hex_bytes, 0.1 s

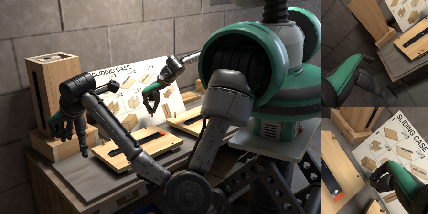R -48 506 1191, 2 100 0, -90 2 43, 0, tips 15 40 124, 24 52 126, 6 51 125, -10 41 61, -22 40 55. L -243 412 742, 0 100 0, 64 0 -77, 96, tips 15 12 123, 24 -105 124, 7 -106 126, -10 -40 66, -21 -39 59. Base. Camera 1454, -1 38 92, 100 3 0

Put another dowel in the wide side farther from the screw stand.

88D82984C800800800FFF800800800800800800800800800800800800800800800800800800800800800000800800800800800800800800800800800800800800800800800800
